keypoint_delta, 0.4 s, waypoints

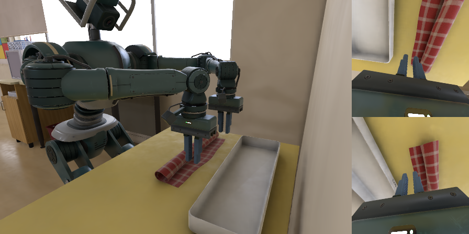R 41 277 513, -1 100 0, -84 0 55, 15. L 171 275 718, 1 100 0, -83 1 55, 15. Base. Camera 340, -1 30 95, 100 2 0

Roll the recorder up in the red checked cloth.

R454502531 L457503529 B500500500
